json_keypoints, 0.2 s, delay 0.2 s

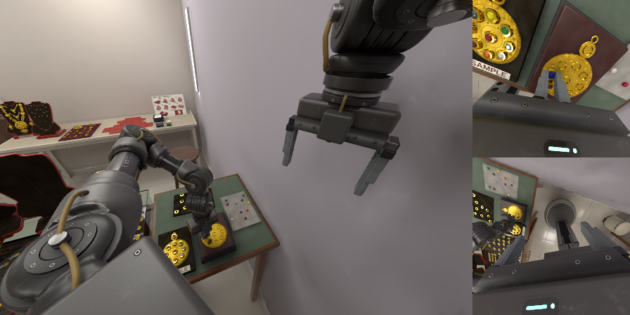R 380 75 538, 0 0 -100, 0 -100 0, 110. L 326 386 70, 0 0 -100, 96 -28 0, 12. Base. Camera 119 55 714, 65 52 -56, 62 -78 0
{"right": {"points": [379.8, 74.8, 658.4, 379.7, 139.8, 538.4, 379.7, 9.8, 538.5]}, "left": {"points": [326.1, 385.7, 190.1, 341.2, 381.6, 70.0, 310.1, 390.6, 70.2]}, "base": [0.0, 0.0, 0.000]}

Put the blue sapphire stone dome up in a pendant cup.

{"right": {"points": [379.7, 75.0, 658.5, 379.7, 140.0, 538.5, 379.7, 10.0, 538.5]}, "left": {"points": [325.0, 386.1, 183.8, 347.8, 379.0, 63.9, 302.4, 392.1, 63.8]}}
